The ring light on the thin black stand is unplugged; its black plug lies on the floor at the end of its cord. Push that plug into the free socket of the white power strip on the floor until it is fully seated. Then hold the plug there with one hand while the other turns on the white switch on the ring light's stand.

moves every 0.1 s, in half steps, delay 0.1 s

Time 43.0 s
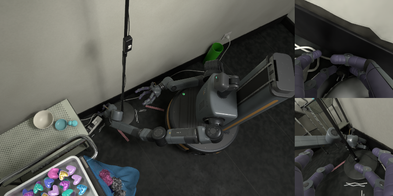C568 R533941419417524450466548581150t522413676i522582676m478537676r478463676e695915469 L458987412457578546559485580029t522482647i522434676m478473676r478524676e563884330

Lt500500502m500511498r500493499
Lt500500502m500512497r500491498
Lm500513496r500489497
Lt500500497r500487495
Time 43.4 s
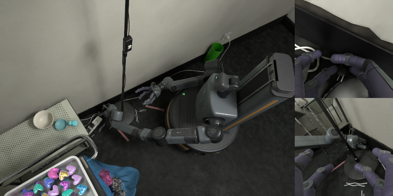C568 R533941419417524450466548581150t522413676i522582676m478537676r478463676e695915469 L458987412457578546559485580029t522482650i522434676m478475677r478524677e563884330

Lt500501498r500486495
hold
hold
hold
L501492498
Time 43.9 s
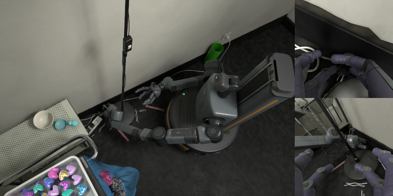C568 R533941419417524450466548581150t522413676i522582676m478537676r478463676e695915469 L458987412457578546559485580029t522483648i522434676m478475677r478523677e563884330

L503480495
L503466490
L504456487
L507454481
